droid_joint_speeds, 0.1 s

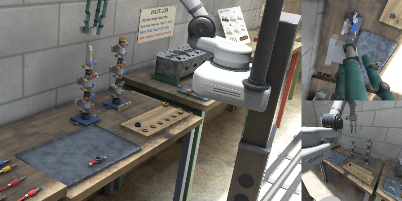R joints 24 -32 32 69 -27 85 26, 655 -13 429, 13 -3 -99, -66 -75 -6, 43. Torso joints 835. Base. Camera -172 1478 812, 31 -87 -37, -92 -38 12

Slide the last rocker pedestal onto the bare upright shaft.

[0.11, -0.14, 0.07, 0.29, 0.16, -0.45, 0.22, 0.70, 0.000, 0.000, 0.000, 0.00]
